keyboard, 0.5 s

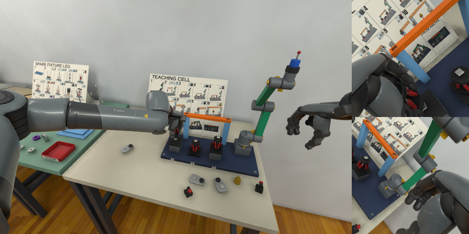R 358 297 349, 0 100 0, -10 0 99, 43, tips 17 17 123, 26 76 125, 6 76 124, -13 40 67. L -1 436 548, 3 100 2, -36 3 -93, 31, tips 16 -20 123, 25 -66 124, 6 -70 124, -14 -43 56. Base. Head 17 33. Camera 552, 0 55 84, 100 0 0

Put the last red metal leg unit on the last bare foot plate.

L> d5 f21 s2 x15 index 1 -1 1
